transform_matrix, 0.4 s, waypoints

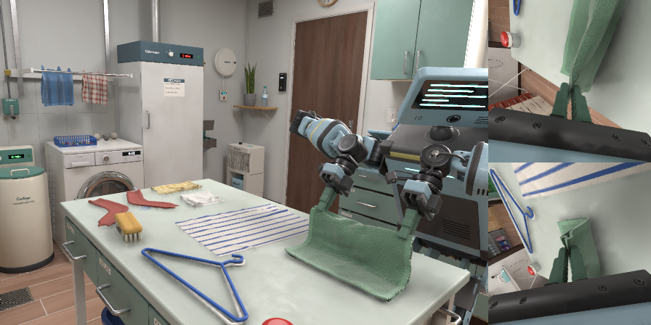R 587 -123 978, 61 0 -79, -79 0 -61, 8. L 589 118 980, 62 1 -79, -79 0 -62, 8. Base. Camera 1388 460 1300, -64 -74 -20, -76 65 3
right matrix: -0.002 -0.789 0.614 0.587 -1.000 -0.001 -0.004 -0.123 0.003 -0.614 -0.789 0.978; gripper: 0.008
left matrix: 0.005 -0.786 0.618 0.589 -1.000 0.004 0.013 0.118 -0.013 -0.618 -0.786 0.980; gripper: 0.008
base: 0.000 0.000 0.000

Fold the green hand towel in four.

right matrix: -0.001 -0.778 0.628 0.559 -1.000 -0.004 -0.007 -0.124 0.008 -0.628 -0.778 0.956
left matrix: 0.005 -0.770 0.638 0.561 -1.000 0.005 0.013 0.118 -0.013 -0.638 -0.770 0.957; gripper: 0.009
